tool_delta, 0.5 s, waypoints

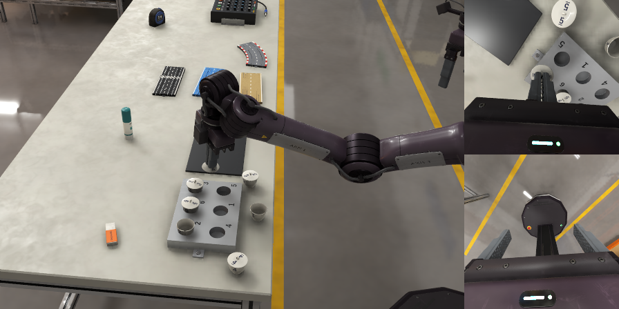R 572 540 1078, 0 100 0, 77 0 64, 110. L -30 699 914, -8 99 10, 47 12 -87, 2. Camera 797, 2 60 80, 100 -3 0

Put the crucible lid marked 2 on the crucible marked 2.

R500500500500500500500 L414587492496504503498
